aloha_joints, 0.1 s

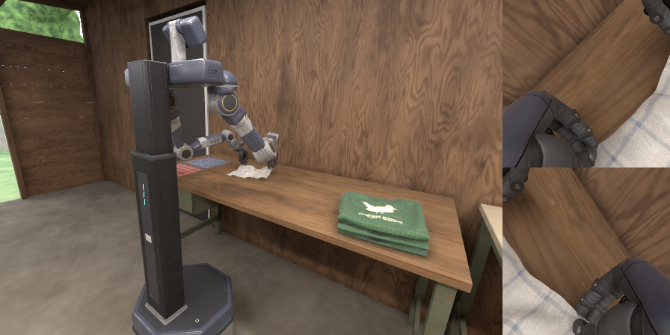R joints 19 45 -51 60 41 -53 -12, 634 -87 843, 2 1 -100, 84 54 3, 0, tips 16 41 123, 21 55 125, 4 56 124, -13 51 121, -28 53 109. L joints 2 26 -20 77 2 -61 11, 593 98 841, 5 -1 -100, -99 14 -5, 0, tips 16 -48 121, 21 -57 124, 4 -56 125, -13 -53 122, -27 -55 109. Torso joints 625. Base. Camera -634 -905 1243, 77 58 -26, 61 -79 2
[0.042, 0.448, -0.356, 1.341, 0.027, -1.072, 0.195, 0.00, 0.016, -0.048, 0.121, 0.021, -0.057, 0.124, 0.004, -0.056, 0.125, -0.013, -0.053, 0.122, -0.027, -0.055, 0.109, 0.335, 0.788, -0.898, 1.039, 0.712, -0.930, -0.210, 0.00, 0.016, 0.041, 0.123, 0.021, 0.055, 0.125, 0.004, 0.056, 0.124, -0.013, 0.051, 0.121, -0.028, 0.053, 0.109, 0.625, 0.000, 0.000, 0.000]

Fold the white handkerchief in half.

[0.043, 0.446, -0.356, 1.346, 0.026, -1.074, 0.195, 0.00, 0.017, -0.052, 0.119, 0.021, -0.053, 0.123, 0.004, -0.055, 0.124, -0.013, -0.054, 0.122, -0.027, -0.056, 0.109, 0.334, 0.788, -0.898, 1.038, 0.712, -0.929, -0.210, 0.00, 0.017, 0.048, 0.120, 0.021, 0.052, 0.123, 0.004, 0.055, 0.124, -0.013, 0.051, 0.121, -0.027, 0.053, 0.109, 0.625, 0.000, 0.000, 0.000]
